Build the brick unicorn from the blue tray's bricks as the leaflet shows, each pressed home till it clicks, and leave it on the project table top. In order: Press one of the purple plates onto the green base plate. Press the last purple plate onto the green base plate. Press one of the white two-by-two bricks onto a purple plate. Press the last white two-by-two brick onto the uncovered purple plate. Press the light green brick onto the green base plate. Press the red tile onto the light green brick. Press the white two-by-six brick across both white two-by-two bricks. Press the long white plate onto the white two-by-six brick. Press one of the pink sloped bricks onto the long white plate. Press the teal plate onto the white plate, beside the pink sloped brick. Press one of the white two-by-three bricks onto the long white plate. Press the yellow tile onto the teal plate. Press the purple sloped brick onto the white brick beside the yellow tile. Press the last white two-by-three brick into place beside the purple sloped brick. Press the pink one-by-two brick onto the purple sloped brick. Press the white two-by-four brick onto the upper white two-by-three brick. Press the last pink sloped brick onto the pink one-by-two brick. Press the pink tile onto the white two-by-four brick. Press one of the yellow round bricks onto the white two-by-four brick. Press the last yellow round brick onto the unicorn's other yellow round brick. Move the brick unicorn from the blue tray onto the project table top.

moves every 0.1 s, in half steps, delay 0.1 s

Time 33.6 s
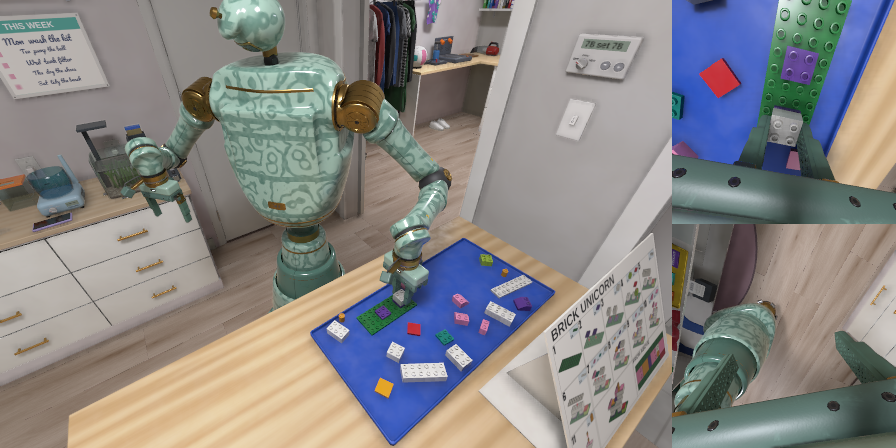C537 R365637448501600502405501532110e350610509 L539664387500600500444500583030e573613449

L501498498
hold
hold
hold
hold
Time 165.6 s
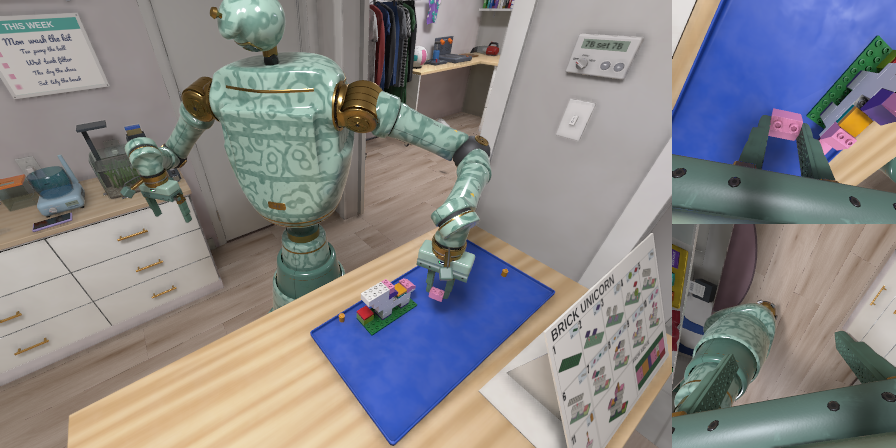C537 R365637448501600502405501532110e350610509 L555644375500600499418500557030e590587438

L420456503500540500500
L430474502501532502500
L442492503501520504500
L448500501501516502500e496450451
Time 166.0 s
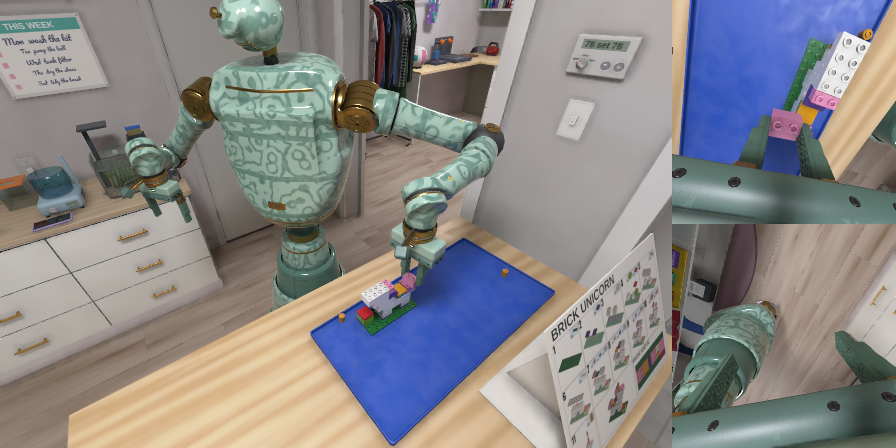C537 R365637448501600502405501532110e350610509 L540635377500600499435501576030e591576428

L454502501501514502500e492452452
L461508501501510502500e487490464
L463514501501506502500e483538478
L477516499500504500500
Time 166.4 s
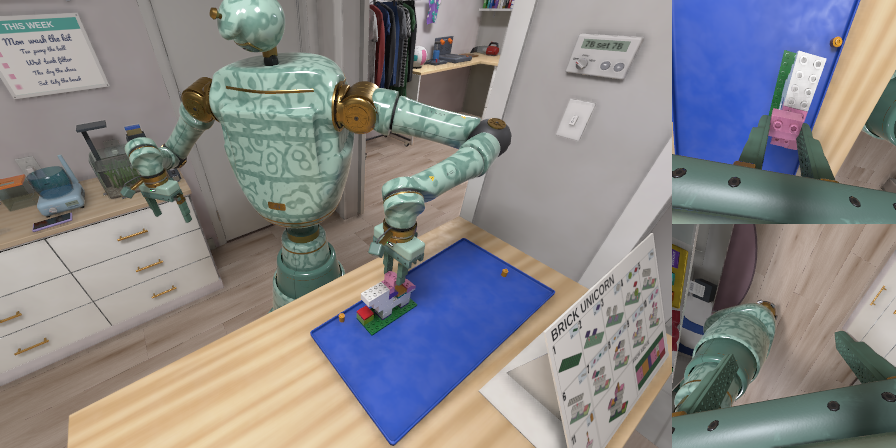C537 R365637448501600502405501532110e350610509 L530636378500600500442500581030e590570419

L493516498
hold
L503506497
hold
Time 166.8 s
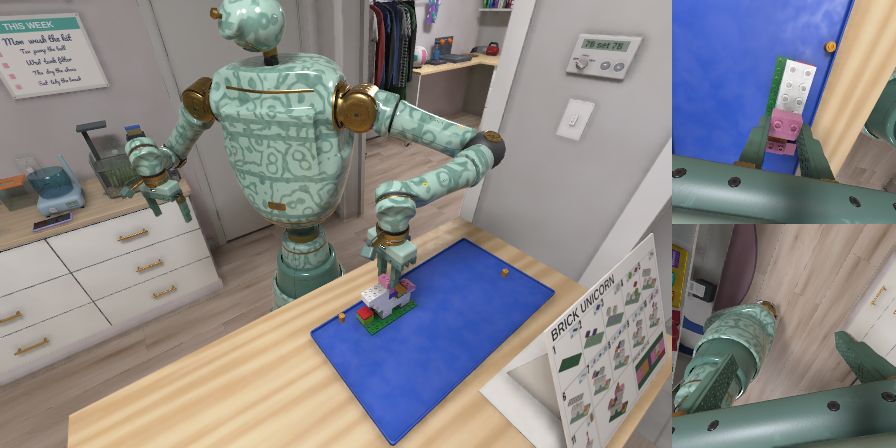C537 R365637448501600502405501532110e350610509 L527638378500600500443500582030e588577418

hold
hold
hold
hold
L504502499
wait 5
L501504498
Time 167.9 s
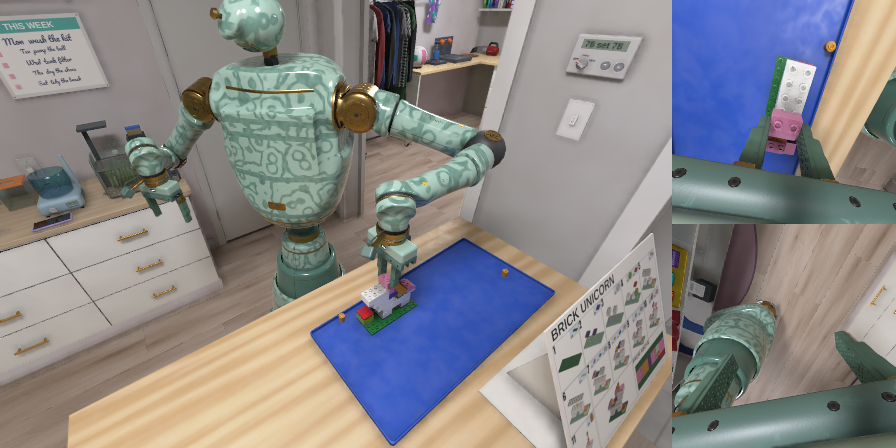C537 R366637448501600502405501532110e350610509 L527637378500600500443500582030e588576418

L498506499
hold
L499506498
L501508498
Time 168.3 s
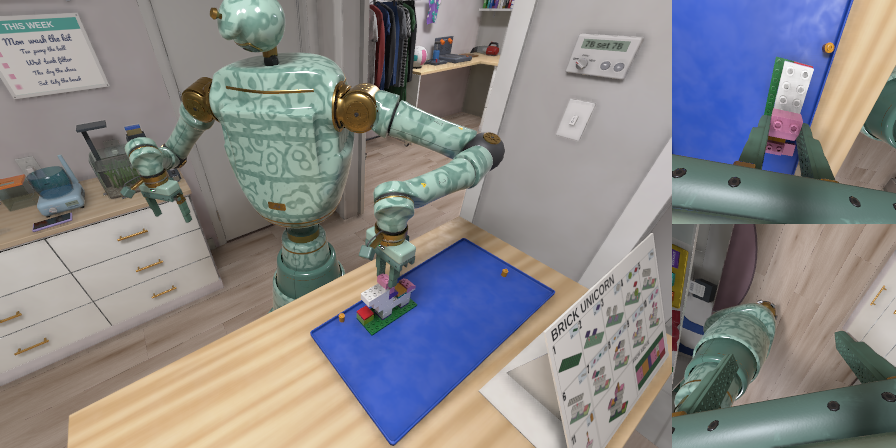C537 R365637448501600502405501532110e350610509 L526638378500600499443500582030e588578418

L504510499
L504512499
L503512497
L503510497
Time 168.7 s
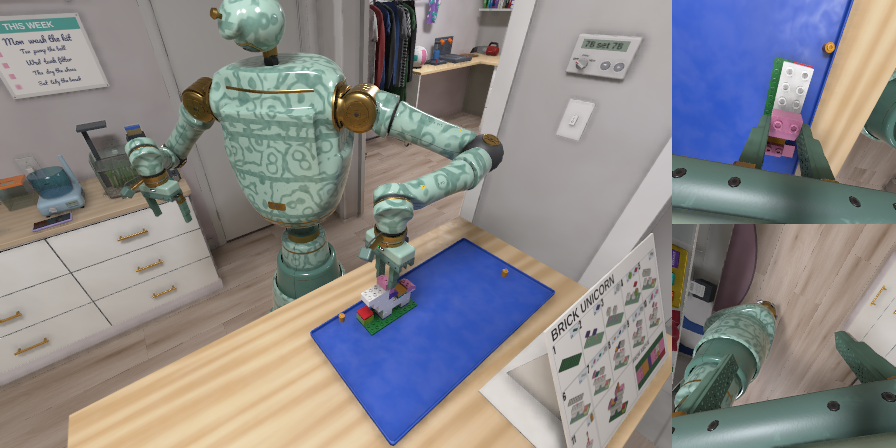C537 R366637448501600502405501532110e350610509 L526639378500600500443500582030e587579418

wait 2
L503504497
L503498497
L503498497500502500500
hold
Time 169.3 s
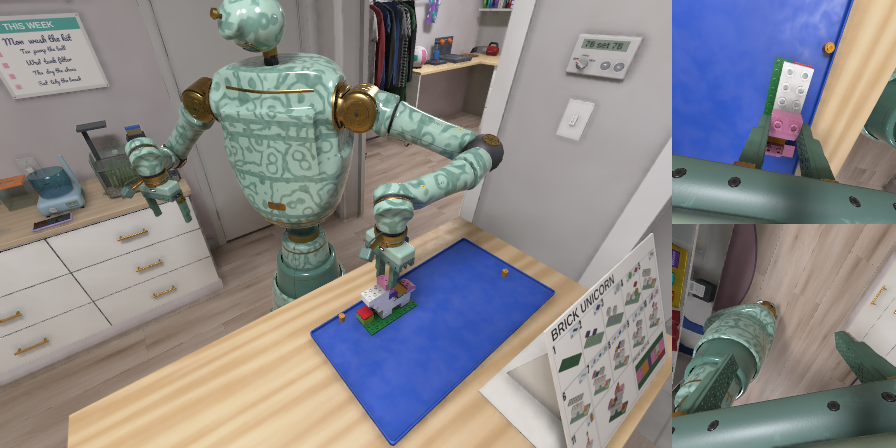C537 R366637448501600502405501532110e350610509 L526638378500600500443500582030e587578418

hold
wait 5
L503508497
L501512498
L501514498
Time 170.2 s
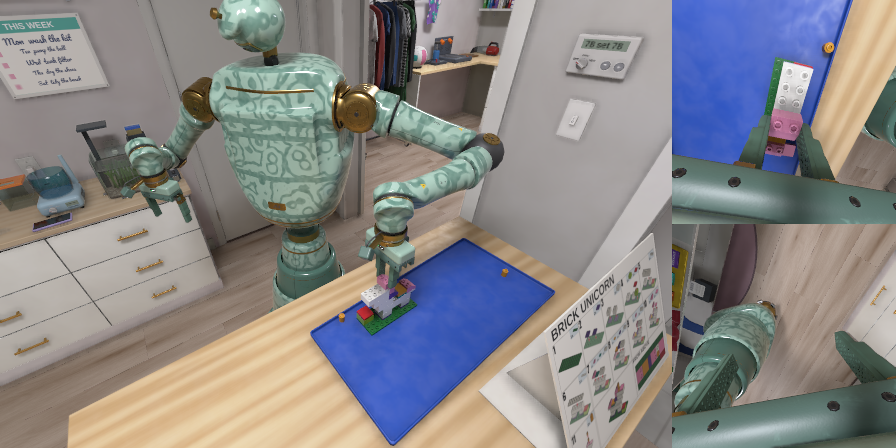C537 R365637448501600502405501532110e350610509 L526638378500600499444500583030e587578418

hold
hold
hold
L506514498
L506520498
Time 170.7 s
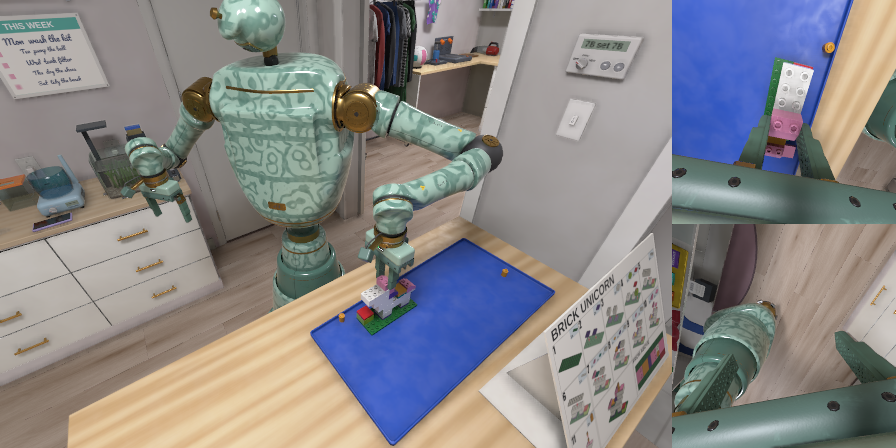C537 R366637448501600502405501532110e350610509 L526639378500600499444500583030e587579418

L506520498
hold
hold
L504512499
L503508497502500499511
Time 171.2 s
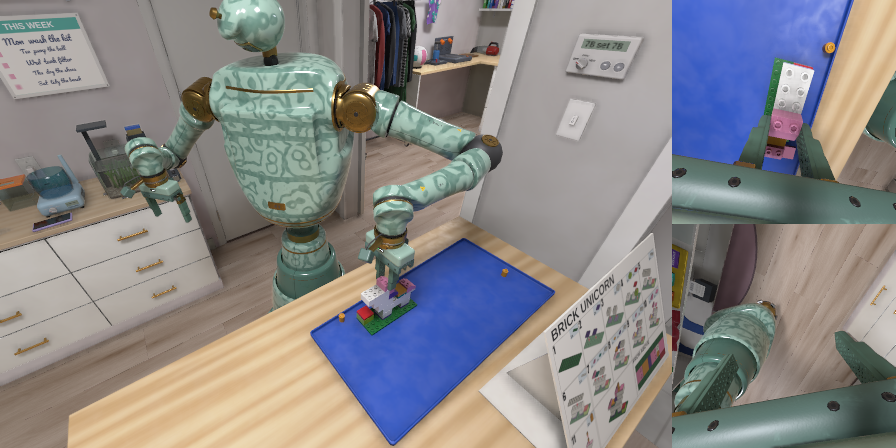C537 R365637448502600502405501532110e350610509 L526640378500600499444500583030e587579418

L503506497
hold
hold
L504500499
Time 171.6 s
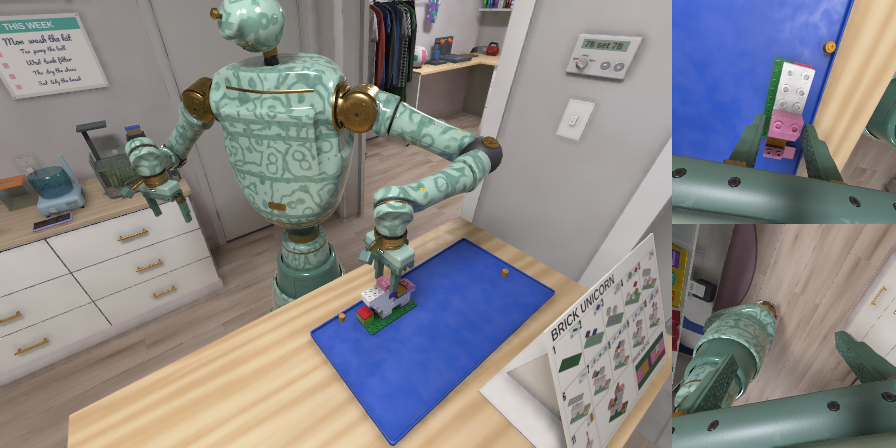C537 R366637448501600502405501532110e350610509 L526640378500600500444500583041e587580418

L504486499
L504472501500498500500
L513466509500486500500
L520464519501476502500
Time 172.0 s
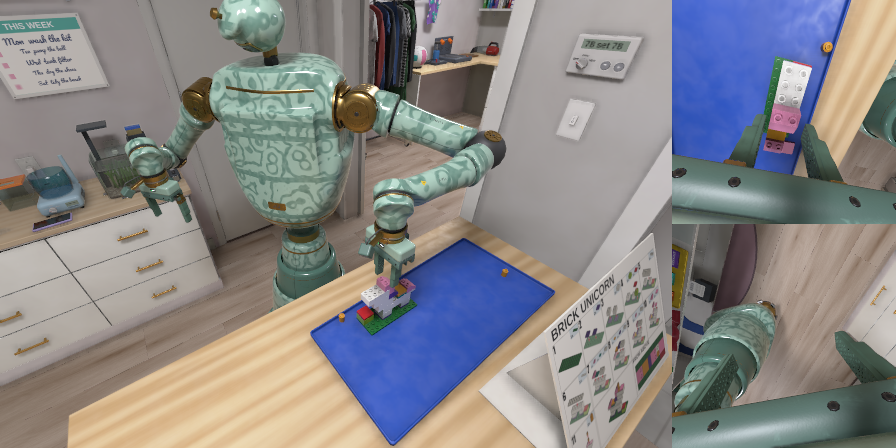C537 R366637448501600502405501532110e350610509 L526636378500600500443500582041e588576417

L520466525501472502496
L530478531501458502500
L548494534501436502500
L558508533501422502500
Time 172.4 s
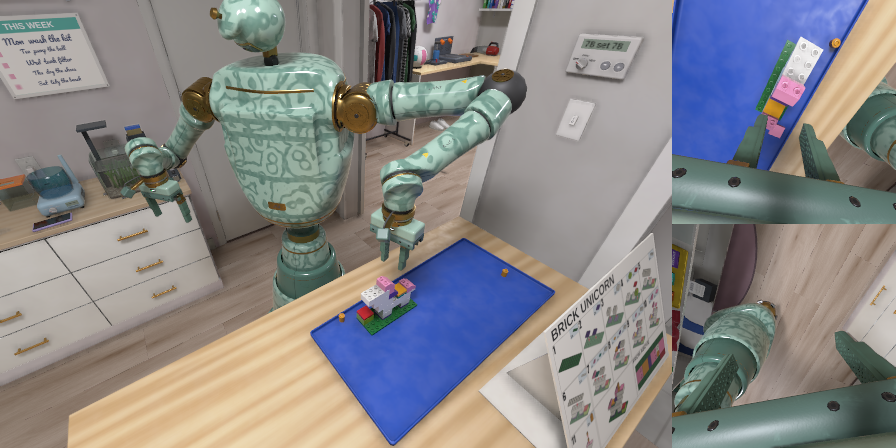C537 R365637448501600502405501532110e350610509 L532629385500600499421501562037e589545416

L556518533501420502500
L545526532501422502500
L533532534502422501500
L522540539502422501500
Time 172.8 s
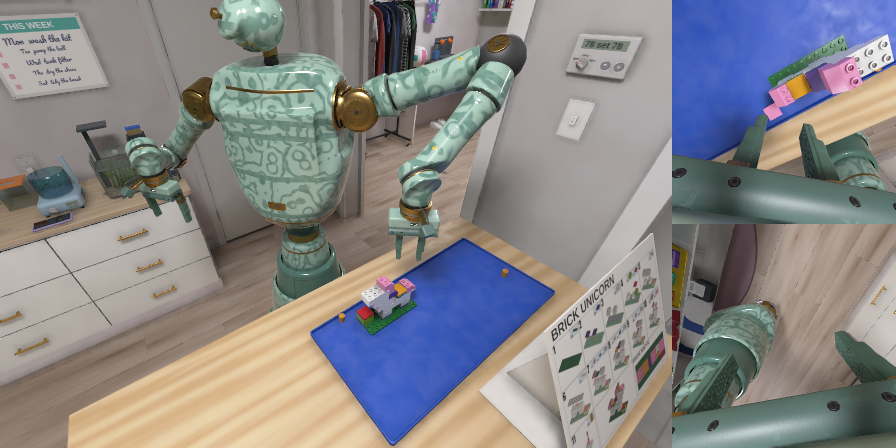C537 R366637448501600502405501532110e350610509 L542633393500600499400500506037e586529422

L515546543501424502500
L511562536500428500500
L508582527500434500500
L507592517500456500500
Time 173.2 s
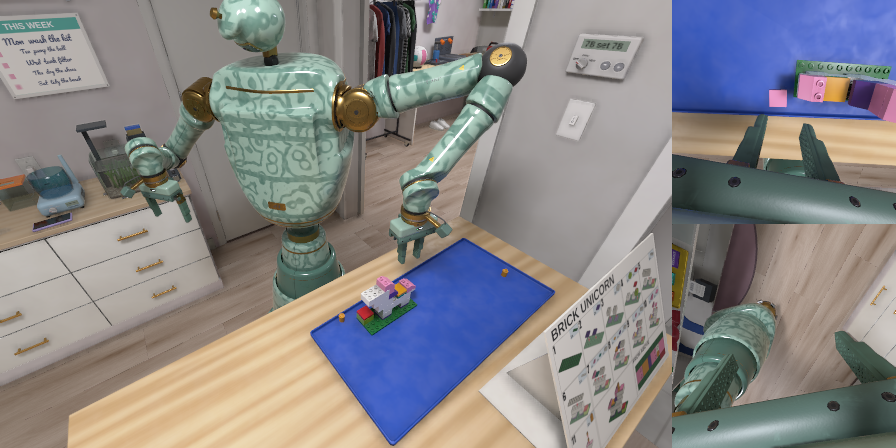C537 R365637448501600502405501532110e350610509 L545645402500600499412499452037e588533422

L504586507500482500500
L502566501
L501544498
L503524497
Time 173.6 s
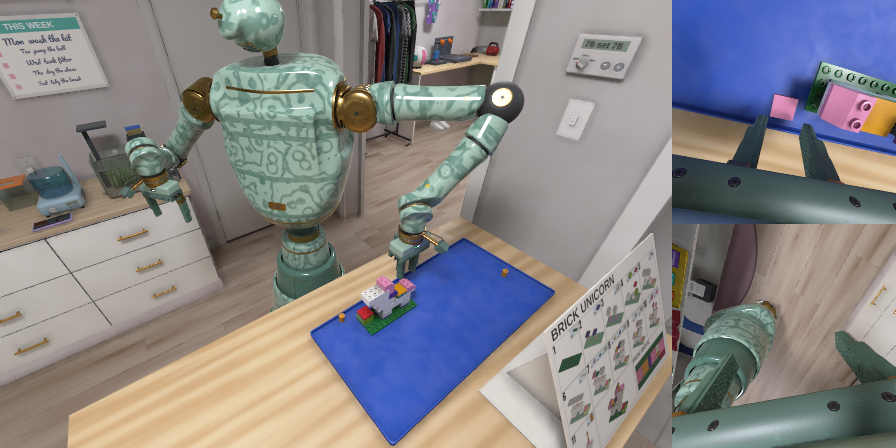C537 R366637448501600502405501532110e350610509 L545660405500600499420499440037e591551420

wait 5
L503504495
hold
L501502496
hold
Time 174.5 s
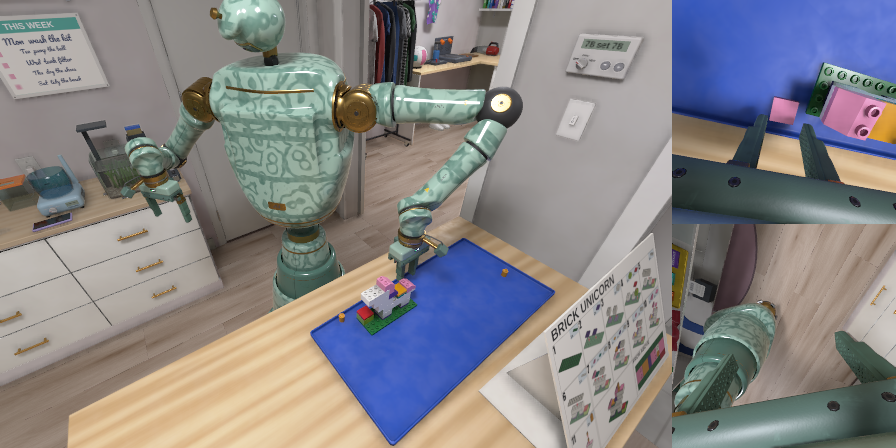C537 R366637448501600502405501532110e350610509 L545662404500600499420499441037e591554420

hold
L504514499
L503526503
L502532501
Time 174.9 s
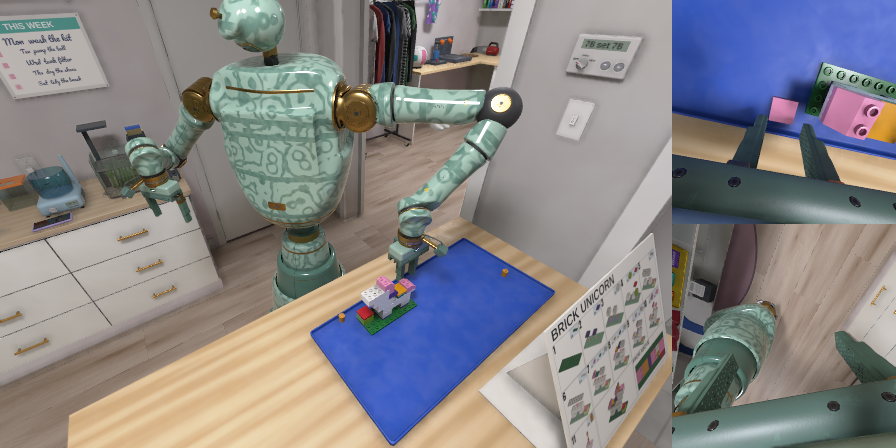C537 R365637448501600502405501532110e350610509 L545663404500600499420499441037e591554420

L503534497
L503528497
L503520497
hold
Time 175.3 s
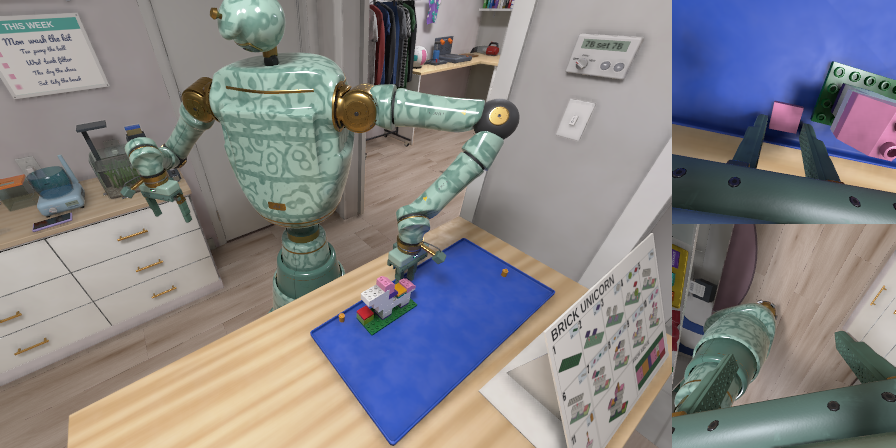C537 R366637448501600502405501532110e350610509 L545669405500600499420499441037e591560420

hold
hold
L503504497502500499463
hold
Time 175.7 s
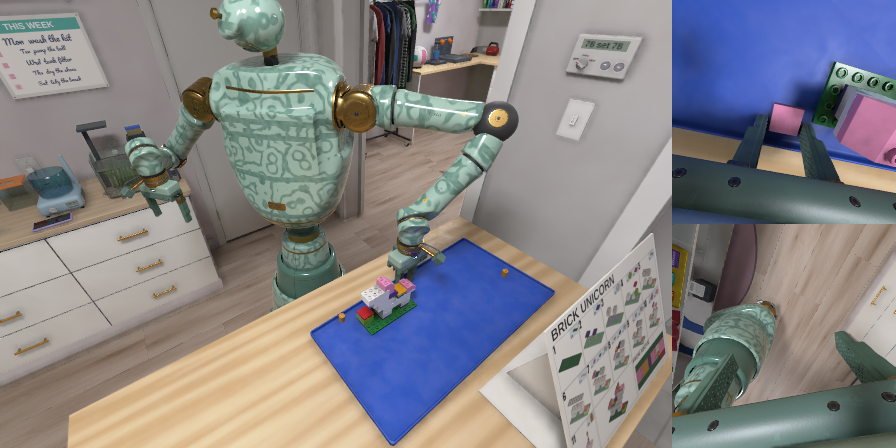C537 R365637448501600502405501532110e350610509 L545670405500600499420499441037e591561420

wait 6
L501504498
hold
hold
L501490498
L501470498
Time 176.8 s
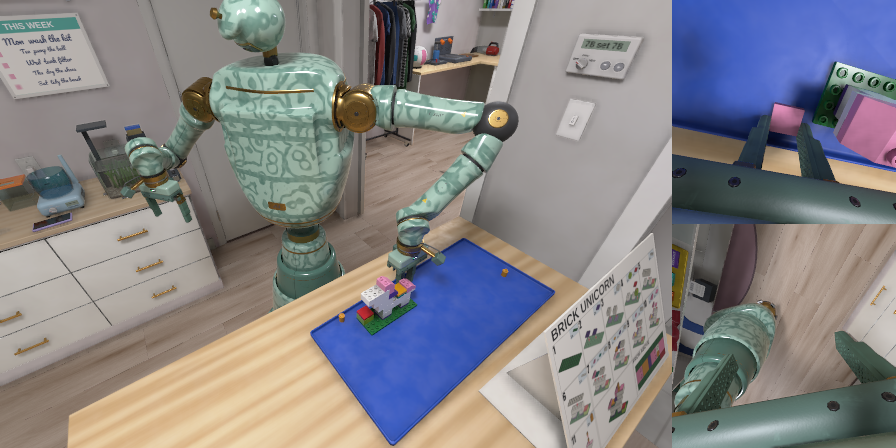C537 R366637448501600502405501532110e350610509 L545669405500600500420500441030e591561420

L503440495
L502416491500504500500
L499404482500524500500
L498408471502544501500
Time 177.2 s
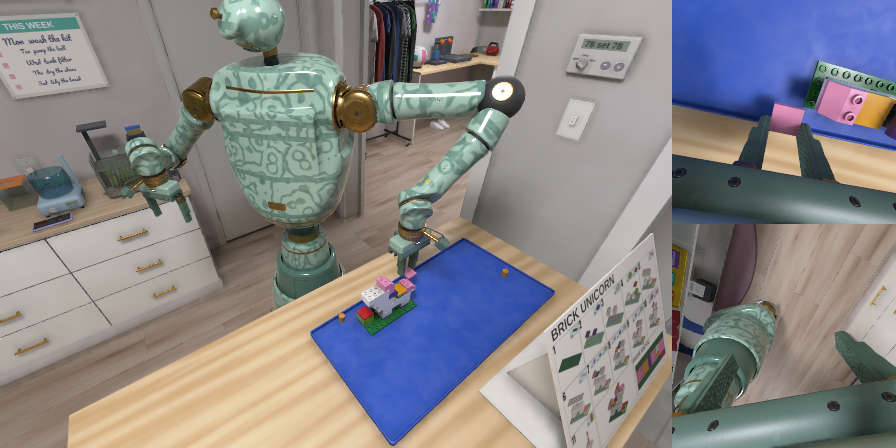C537 R366637448501600502405501532110e350610509 L545657405500600499419500441030e591548420

L494420460502560501500e485424513
L491434448502570499500
L484446448502576499500
L475456453502576499500
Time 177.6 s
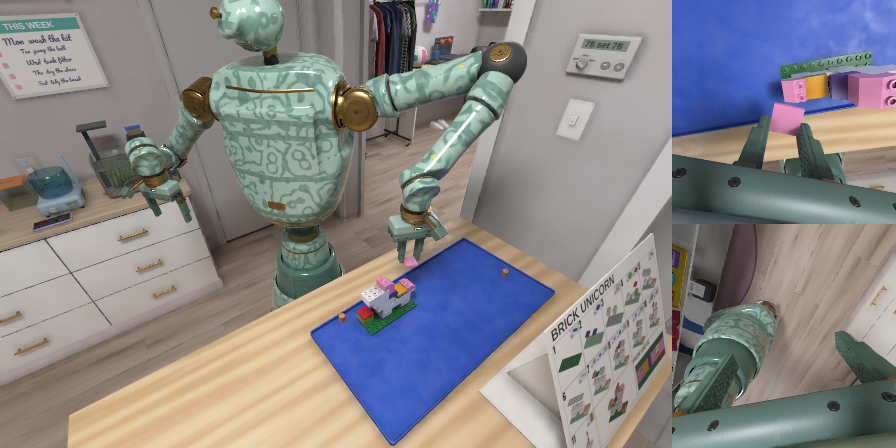C537 R365637448501600502405501532110e350610509 L543637396500600500401500486030e588532422

L463472455500576500500
L454488458500572500500
L454498464500560500500e512578478
L460502470500550500500e512600484
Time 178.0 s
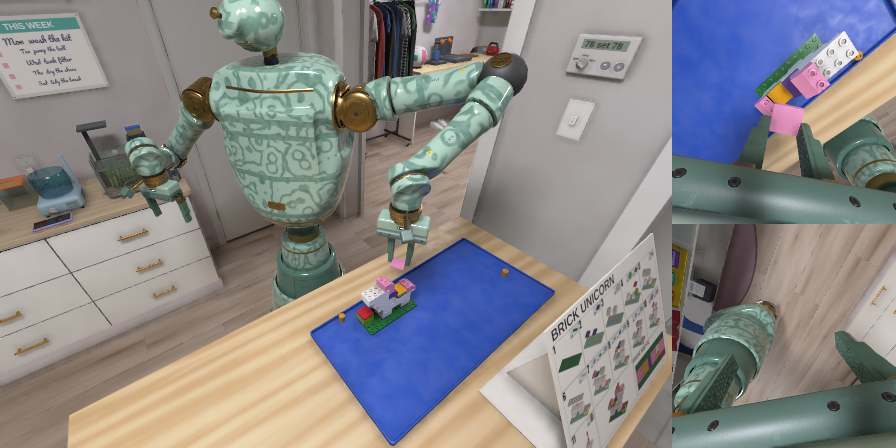C537 R365637448501600502405501532110e350610509 L534631387500600501409499541030e588537418

L466504477500544500500e511634497
L465506469500544500500
L460510449500550500500
L458520444500546500500
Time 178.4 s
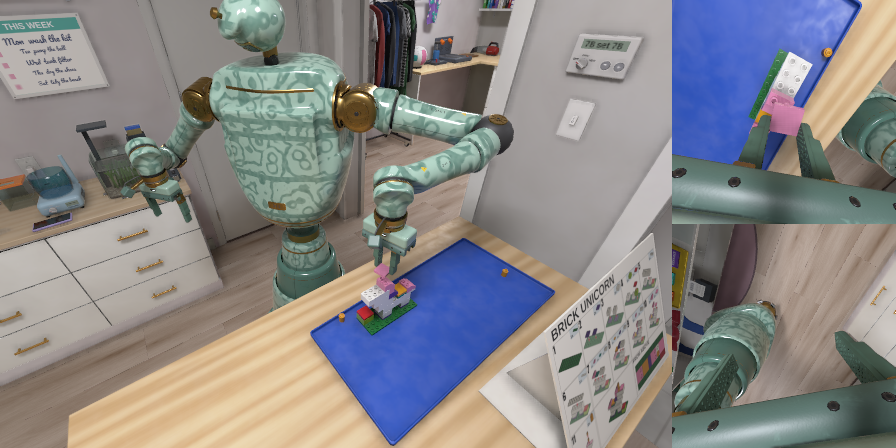C537 R366637448501600502405501532110e350610509 L525631381499600501429498570030e589568417

L466534456500530500500
L482540474
L495530489498502501500
L503518495
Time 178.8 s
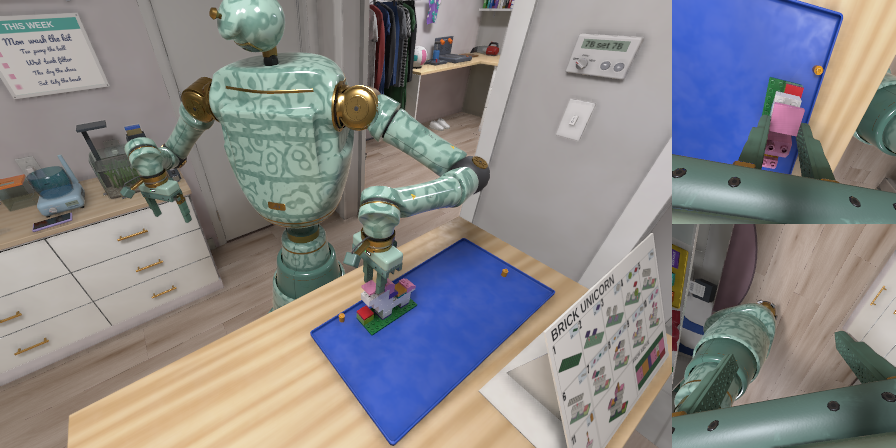C537 R365637448501600502405501532110e350610509 L518637373499600501443498582030e580589412

hold
hold
hold
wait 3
L501510498
